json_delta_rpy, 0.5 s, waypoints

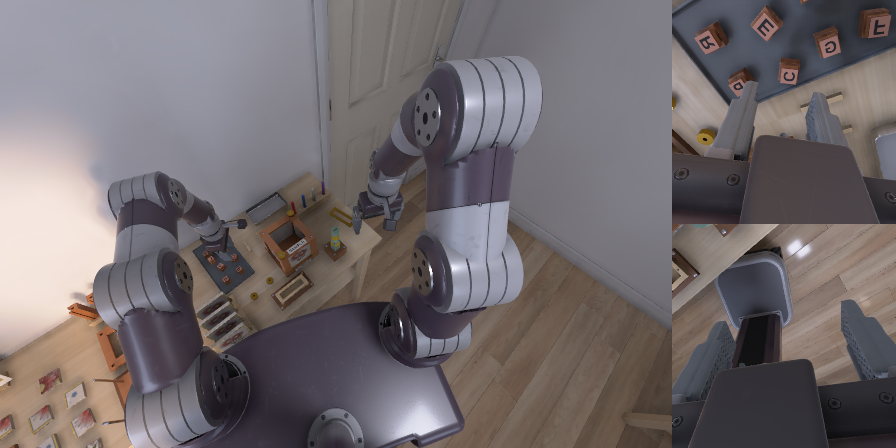R 347 -226 300, 0 0 -100, 0 -100 0, 94. L 503 225 85, -1 0 -100, 99 -16 -1, 44. Base. Camera 10 -19 903, 51 -15 -85, -28 -96 0

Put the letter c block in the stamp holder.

{"right": {"position": {"x": -0.5, "y": -0.6, "z": -0.4}}, "left": {"position": {"x": 5.1, "y": 6.4, "z": -21.6}, "rotation": {"roll": 0.0, "pitch": -0.6, "yaw": 3.9}}, "base": {"forward": 0.3, "left": -0.1, "turn_left": -0.1}}
